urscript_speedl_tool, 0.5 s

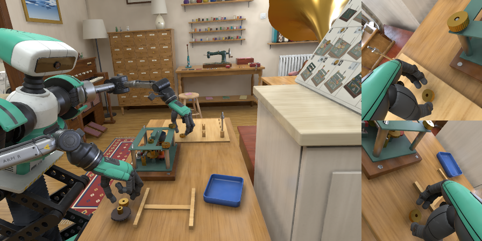R -183 404 555, 0 100 0, 94 0 35, 35, tips 15 22 124, 24 72 125, 6 72 125, -10 41 66, -21 39 60. L -16 396 988, -1 100 -1, -87 0 49, 35, tips 15 -22 124, 24 -72 125, 7 -72 125, -10 -40 66, -22 -39 60. Base. Camera 435, -2 33 94, 100 6 0

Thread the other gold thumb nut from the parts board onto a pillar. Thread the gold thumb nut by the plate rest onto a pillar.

speedl(in_tool([0.000, 0.002, 0.024, 0.01, -0.01, 0.01]), a=5) # right
rq_move(162) # right
set_thumb([0.000, 0.000, 0.000]) # right
set_index([0.000, 0.000, 0.000]) # right
set_middle([0.000, 0.000, 0.000]) # right
set_ring([0.000, 0.000, 0.000]) # right
set_little([0.000, 0.000, 0.000]) # right
speedl(in_tool([-0.001, -0.002, 0.024, 0.00, 0.00, 0.00]), a=5) # left
rq_move(162) # left
set_thumb([0.000, 0.000, 0.000]) # left
set_index([0.000, 0.000, 0.000]) # left
set_middle([0.000, 0.000, 0.000]) # left
set_ring([0.000, 0.000, 0.000]) # left
set_little([0.000, 0.000, 0.000]) # left
set_base([0.000, 0.000, 0.000])
